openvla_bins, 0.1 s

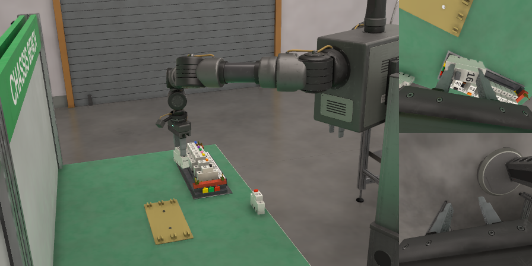R 583 -4 2028, 4 93 36, 35 32 -88, 54. L -74 67 1835, 4 93 36, -45 -30 84, 44. Base. Camera 895, -4 -93 -35

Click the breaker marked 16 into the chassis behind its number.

128 128 128 128 128 128 126 138 125 135 126 93 115 77 128 128 128
